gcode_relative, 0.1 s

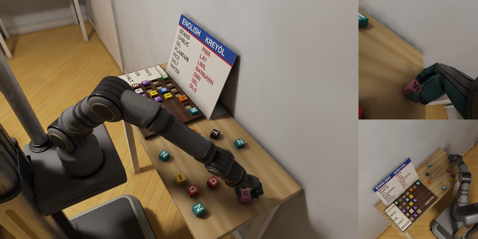R 480 -364 32, 0 0 -100, 90 -43 0, 26, tips 13 21 104, 17 59 105, 3 59 105. Base. Camera 102 -632 755, 34 64 -69, 88 -47 0

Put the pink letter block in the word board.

G91 G1 X0.0 Y0.0 Z8.6 A0.0 B0.0 C0.0 S11.0
